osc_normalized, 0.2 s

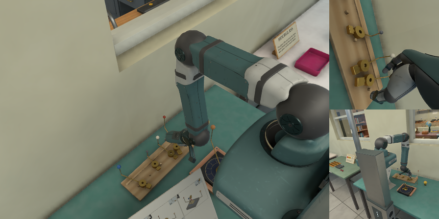R 474 -53 65, 17 -39 -90, 92 40 -1, 34, tips 15 13 124, 15 80 126, 6 44 74. Base. Camera -6 458 1062, 49 -46 -74, -71 -71 -3

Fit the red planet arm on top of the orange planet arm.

[0.019, -0.003, 0.006, -0.052, -0.026, 0.049, 0.30, 0.000, 0.000, 0.000, 0.000, 0.000, 0.000, 0.000, 0.000, 0.000, 0.000, 0.000, 0.000]
